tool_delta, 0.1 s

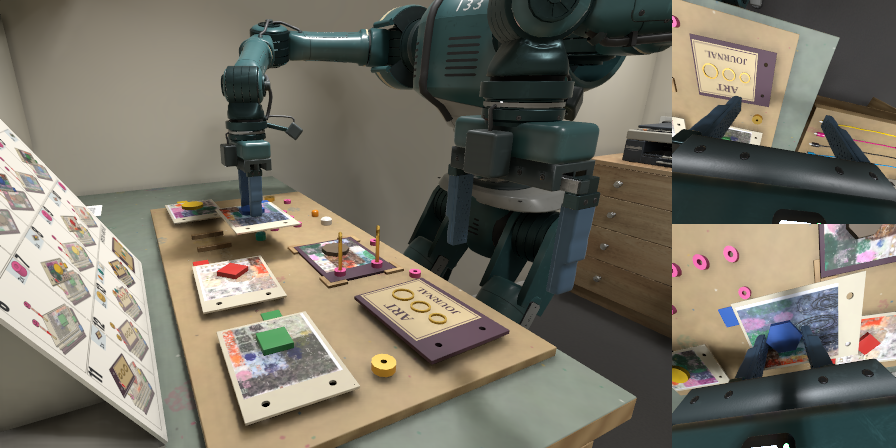R -156 212 726, -1 100 0, 47 0 -88, 47. L 155 151 357, 0 100 0, 45 0 -89, 110. Base. Camera 1097, 0 32 95, 100 1 0

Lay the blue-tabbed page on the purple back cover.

R539534490500501501473 L500500500 B500500500
